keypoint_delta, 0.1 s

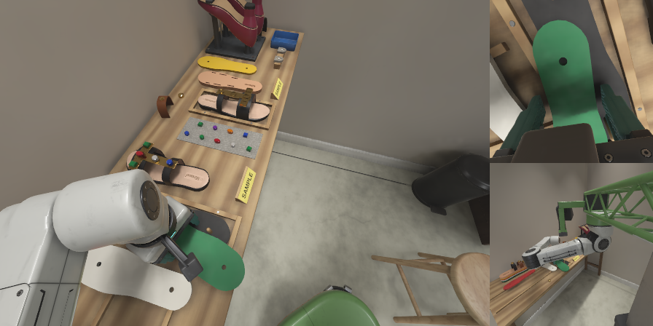R -140 424 58, 0 100 0, 51 0 86, 74. Base. Head -28 60. Camera 449, 0 87 50, 100 0 0

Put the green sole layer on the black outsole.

R500500500512501520488501480 B500500500
